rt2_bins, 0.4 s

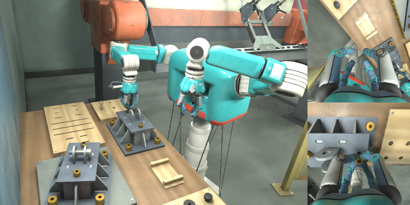R 444 -90 103, 0 0 -100, -81 -58 0, 13, tips 0 -13 122, 14 0 123, 0 14 123, -13 0 123. L 429 277 240, 1 -1 -100, 100 -4 1, 32, tips 0 23 123, 23 0 123, 0 -23 123, -23 0 123. Base. Camera 992 789 616, -56 -71 -43, -80 60 7

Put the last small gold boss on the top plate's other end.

0 129 128 121 128 134 128 255 128 127 129 128 129 128 128 128 128 127 129 129 128 128 128 128 128 128 190 128 128 128 128 128 128 128 128 128 128 128 128 128 128 128
